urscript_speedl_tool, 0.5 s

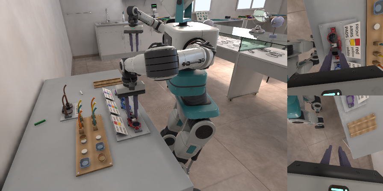R -76 314 1282, 0 100 0, -99 0 17, 28. L -72 495 706, 0 100 -1, -95 0 -33, 26. Base. Camera 534, -2 48 88, 100 3 0

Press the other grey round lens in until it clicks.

speedl(in_tool([0.000, 0.000, 0.000, 0.00, 0.00, 0.00]), a=5) # right
rq_move(199) # right
speedl(in_tool([0.000, 0.001, 0.032, 0.00, 0.00, 0.00]), a=5) # left
rq_move(203) # left
set_base([0.000, 0.000, 0.000])
